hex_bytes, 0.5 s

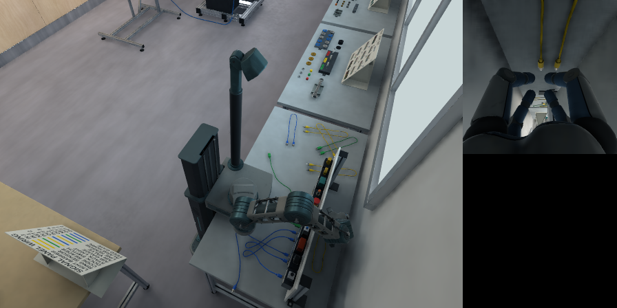R 501 1310 551, 21 83 51, -44 -39 81, 33, tips 0 -26 157, 26 0 157, 0 26 157, -26 0 157. Base. Camera 1385, -1 81 59, 100 1 0

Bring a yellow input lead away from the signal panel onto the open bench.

7FF80281B800800800CB5800800800800800800800800800800800800800800800
